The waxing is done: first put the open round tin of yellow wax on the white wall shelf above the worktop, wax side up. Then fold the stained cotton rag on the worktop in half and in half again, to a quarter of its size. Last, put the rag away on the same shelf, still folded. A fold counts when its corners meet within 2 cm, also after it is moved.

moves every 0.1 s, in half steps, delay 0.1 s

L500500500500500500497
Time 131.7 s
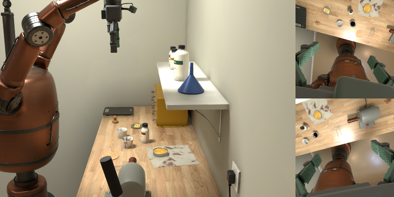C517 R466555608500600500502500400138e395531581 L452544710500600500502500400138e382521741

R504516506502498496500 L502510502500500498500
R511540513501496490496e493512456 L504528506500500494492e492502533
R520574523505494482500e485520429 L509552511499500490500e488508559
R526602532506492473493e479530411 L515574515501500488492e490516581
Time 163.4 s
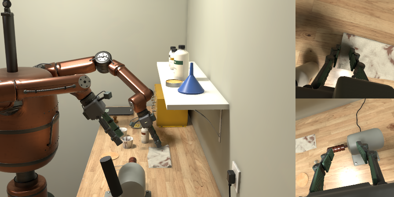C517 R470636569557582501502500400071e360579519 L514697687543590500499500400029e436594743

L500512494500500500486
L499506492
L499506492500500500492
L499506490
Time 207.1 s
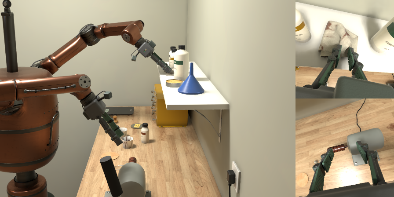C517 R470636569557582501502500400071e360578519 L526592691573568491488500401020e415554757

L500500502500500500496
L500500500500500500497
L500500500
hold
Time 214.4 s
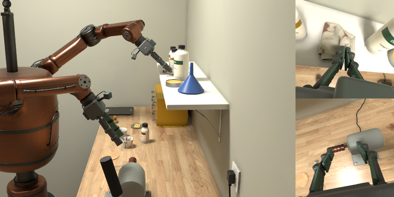C517 R470636569557582501502500400071e360578519 L526590689571568481488484402002e416558762

L500498494452502506500
L500500496466500505500
L500500498480500501500
hold
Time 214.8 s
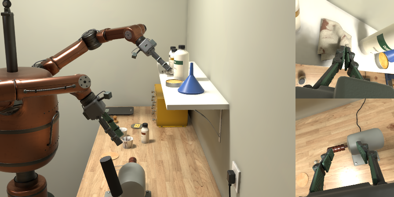C517 R470636569557582501502500400071e360578519 L526590688569563465489461409002e416563769

hold
hold
hold
hold
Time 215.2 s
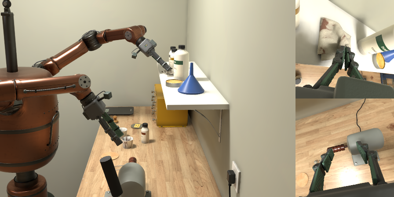C517 R470636569557582501502500400071e360578519 L526590688569562464489459409002e416564769

hold
L498500502
hold
hold
L500500502
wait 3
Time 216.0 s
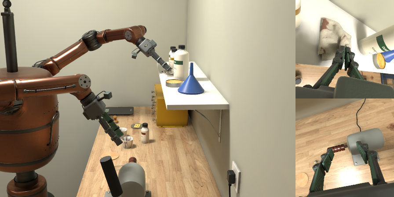C517 R470636569557582501502500400071e360578519 L526590688569562464489459409002e416564770

L500502504
L501504508
L501506510
L501506512
L501504512
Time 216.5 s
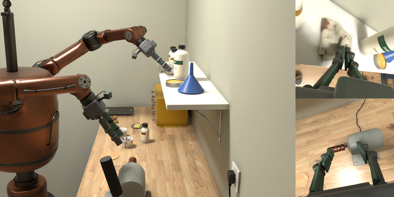C517 R470636569557582501502500400071e360578519 L526591690569562464489459409002e416564770

L501502512
L501500510
L498500506
hold
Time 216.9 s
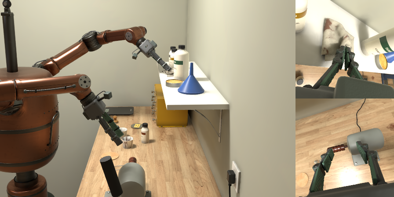C517 R470636569557582501502500400071e360578519 L526591691569562464489459409002e415565771

hold
hold
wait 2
L500500502508500499500e497486490
L500502504516500499500
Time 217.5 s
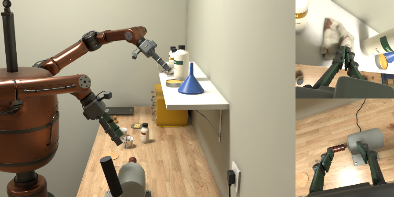C517 R470636569557582501502500400071e360578519 L526591691569562464489460409002e415565771

L500502506524500496500
L501502508528500496500
L501500508530500496500
L501500508530500498500
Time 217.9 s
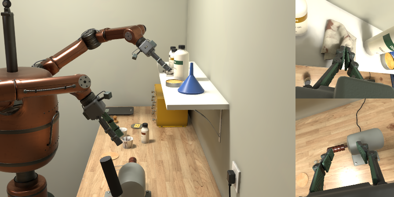C517 R470636569557582501502500400071e360578519 L526592692570565471488471405002e415561769

L498500506522498498500
hold
hold
hold
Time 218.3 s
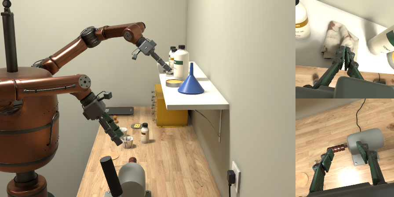C517 R470637569557582501502500400071e360578519 L526592693571567480488483402002e415558764

hold
L500496504498502500510
L501492508494502500500
L501490514484500501500
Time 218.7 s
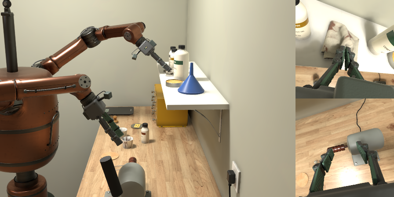C517 R470637569557582501502500400071e360578519 L526592693571567479488482402005e415558765

L499494516470500504509
L499496516460500505500
L499500512456500505510
L500500504464500503500
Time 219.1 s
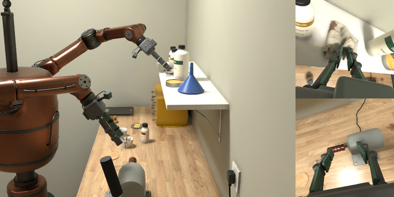C517 R470636569557582501502500400071e360578519 L526591696569564467489464407019e414564772

L498500496478500502516
L497500488496500500500
L497498482506500500500
L497500486510500499500
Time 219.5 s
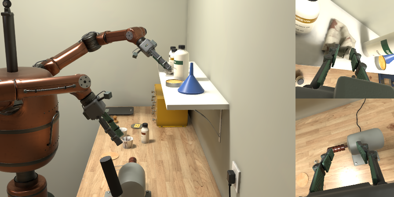C517 R470636569557582501502500400071e360578519 L526591695569562462489457410035e414566774

hold
L500500500
hold
hold
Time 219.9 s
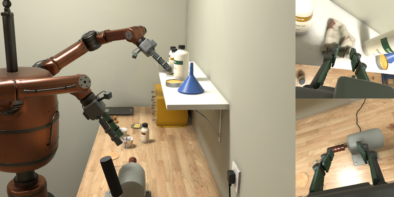C517 R470636569557582501502500400071e360578519 L526591694569562464489459409035e414565773

hold
L498502496510506499504
L495502492520512497507
L493504488528516496500
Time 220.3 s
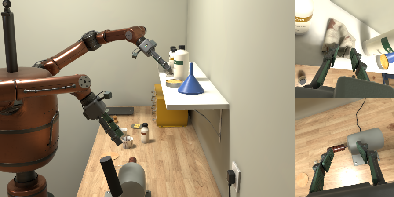C517 R470636569557582501502500400071e360578519 L526591693569563465487463408042e415564772

L495506488530516494500
L495506490526510496500
L498504494520506497495
L498504498e497484486
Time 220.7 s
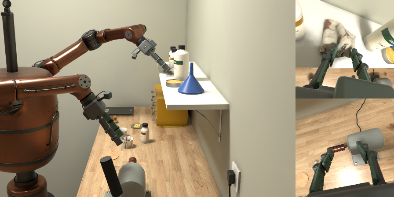C517 R470636569557582501502500400071e360578519 L525592692568566470479478405042e416562769

L500504502506500500490e497490492
L500502506
L500500506502500500497
L500502506
